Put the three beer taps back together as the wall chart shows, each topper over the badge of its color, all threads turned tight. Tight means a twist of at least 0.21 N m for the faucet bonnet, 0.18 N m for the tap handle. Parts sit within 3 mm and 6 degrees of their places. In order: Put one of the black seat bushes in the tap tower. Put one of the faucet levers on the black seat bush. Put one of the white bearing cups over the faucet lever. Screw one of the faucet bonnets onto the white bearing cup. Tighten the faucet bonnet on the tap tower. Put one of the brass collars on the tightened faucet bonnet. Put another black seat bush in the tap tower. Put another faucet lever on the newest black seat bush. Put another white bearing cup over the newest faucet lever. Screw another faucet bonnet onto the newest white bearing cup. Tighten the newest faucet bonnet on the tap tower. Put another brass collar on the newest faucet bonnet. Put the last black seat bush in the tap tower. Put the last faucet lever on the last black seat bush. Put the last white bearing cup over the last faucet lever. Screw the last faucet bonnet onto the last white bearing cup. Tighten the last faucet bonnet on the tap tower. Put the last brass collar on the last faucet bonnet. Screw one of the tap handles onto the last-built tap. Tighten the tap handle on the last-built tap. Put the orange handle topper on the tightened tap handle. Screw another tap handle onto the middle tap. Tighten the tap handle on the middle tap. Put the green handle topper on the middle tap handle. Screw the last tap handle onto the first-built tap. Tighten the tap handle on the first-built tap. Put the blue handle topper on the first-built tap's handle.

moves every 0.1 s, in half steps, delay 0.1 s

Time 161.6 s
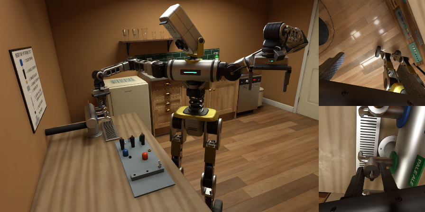C520 R395615575500600500416500445032e445551626 L602560445500600500409500541110e653517494

R501500498500614500500e498504499
R501500498500614500500
R500500500500604500500
R499500502500566500500
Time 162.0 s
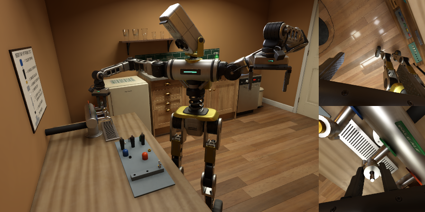C520 R395615575500600500406500534032e445551626 L602560445500600500409500541110e654517494

R499500502500526500500
R500500500
hold
R500500500500500500511
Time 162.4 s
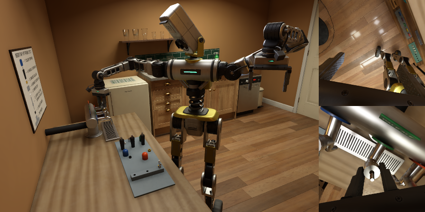C520 R395615575500600500410500544031e445551626 L602560445500600500409500541110e654517494

hold
hold
hold
R500486500500472500500e500506500
R501466498500446500500e500506500
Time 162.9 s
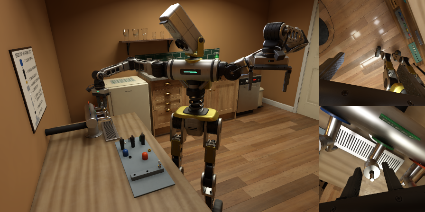C520 R395615575500600500409500542042e445551626 L602560445500600500409500541110e653517494

R508442490500438500500e502498501
R519428477500438500497e500496500
R546444447500436500500e489502489
R569470417500436500500e478502479
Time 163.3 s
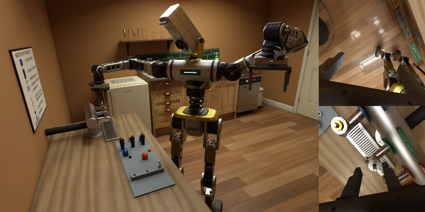C520 R398602571500600500400500496039e445551625 L602559445500600500409500541110e653517494

R580492406501438498500e469502469
R581504404501438498497e463502463
R581514404500438500500e457506454
R582520405500438500500
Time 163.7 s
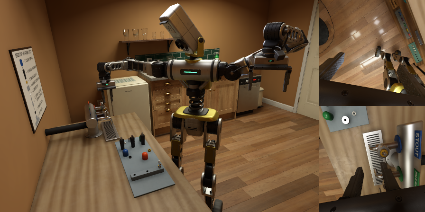C520 R413600553500600501411500455036e440552620 L602560445500600500409500541110e653517494

R581526404499438497500
R580530406499438497497
R579534408500438500500
R577538407500438500500
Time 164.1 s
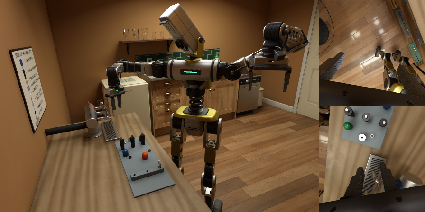C520 R434606530500600501447500415033e426554598 L602560445500600500409500541110e653517494

R577540409498438499500
R576544411498438499497
R576548411499438497500e488526376
R574550410501438498500e501526372
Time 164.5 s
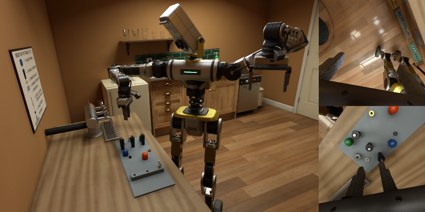C520 R451616510500600501493501400030e420559571 L602560445500600500409500541110e654517494

R573552412498438499500e511526378
R573556414498436499500
R572556416498436499500
R572558416498438499500
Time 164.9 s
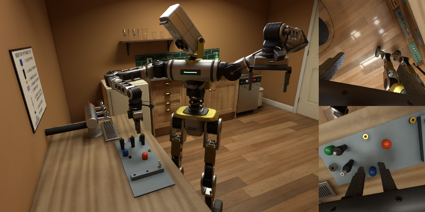C520 R465626493500600501535501406030e423564551 L602560445500600500409500541110e653517494

R569564417498438499500
R567566418498438499500
R561564427497438501500
R552556436498438499500
